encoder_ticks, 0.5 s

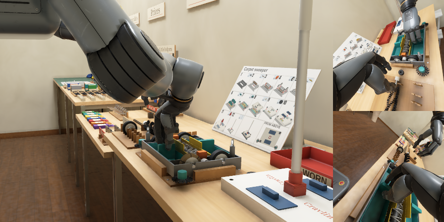R joints 23 35 -57 111 56 -59 -32, 401 19 888, 0 -1 -100, -3 100 -1, 21, tips 17 28 123, 25 66 124, 6 65 125, -13 40 67. L joints -3 78 -25 128 67 -40 -7, 447 260 973, 0 0 -100, -68 73 0, 38, tips 17 -20 123, 26 -74 124, 6 -74 124, -13 -40 67. Torso joints 797. Base. Camera 83 -846 1130, 34 93 -16, 94 -35 0
2311,2445,1400,3306,2691,1374,1680,21,17,28,123,25,66,124,6,65,125,-13,40,67,2016,2936,1760,3501,2809,1596,1974,38,17,-20,123,26,-74,124,6,-74,124,-13,-40,67,797,0,0,2048

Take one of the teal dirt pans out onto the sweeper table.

2309,2443,1398,3299,2689,1379,1675,9,17,34,123,25,58,124,6,61,124,-13,40,67,2017,2935,1760,3501,2808,1596,1974,38,17,-20,123,26,-75,124,6,-74,124,-13,-40,67,797,0,0,2048
